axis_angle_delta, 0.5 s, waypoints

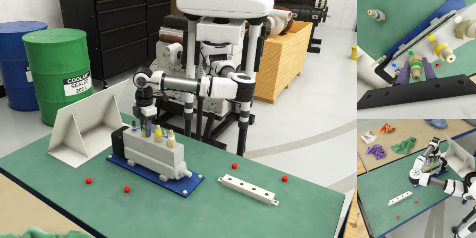R 663 -184 180, 0 0 -100, 63 77 0, 32. Base. Camera 1612 250 809, -83 -26 -48, -30 95 1

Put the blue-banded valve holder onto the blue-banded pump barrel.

position: -0.1 0.1 1.0; rotation: -0.01 -0.01 -1.00 0.5; gripper: 4.4
